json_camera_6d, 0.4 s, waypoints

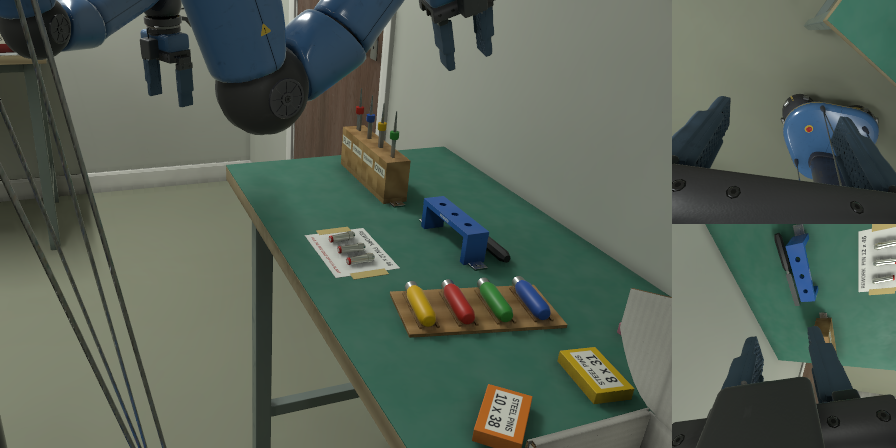R 177 -235 920, 22 66 71, -92 38 -6, 44. L -331 -258 1345, -2 89 46, 73 32 -60, 94. Base. Camera 1347, 5 -90 -43
{"right": {"position": [0.177, -0.235, 0.920], "rotation": [0.311, 0.646, -0.697, -0.924, 0.377, -0.063], "gripper": 0.044}, "left": {"position": [-0.331, -0.258, 1.345], "rotation": [0.681, -0.323, 0.657, 0.732, 0.324, -0.599], "gripper": 0.094}, "base": [0.000, 0.000, 0.000]}

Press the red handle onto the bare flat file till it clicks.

{"right": {"position": [0.179, -0.233, 0.917], "rotation": [0.311, 0.650, -0.694, -0.925, 0.375, -0.063], "gripper": 0.044}, "left": {"position": [-0.329, -0.259, 1.341], "rotation": [0.681, -0.325, 0.657, 0.732, 0.330, -0.596], "gripper": 0.094}, "base": [-0.001, -0.002, -0.001]}
